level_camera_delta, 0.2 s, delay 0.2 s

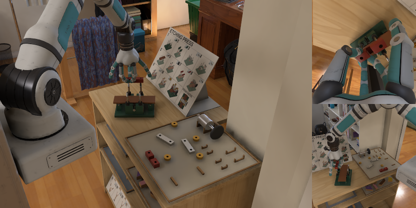R -123 695 1258, 3 100 0, 0 0 -100, 18, tips 0 -19 147, 90 -29 145, 9 14 146, -9 14 145, -89 -29 145. Base. Camera 842, 0 55 83, 100 1 0

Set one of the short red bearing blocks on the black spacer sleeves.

R499508499502501500485t500519489i500500500m505486495r495487496l500500500
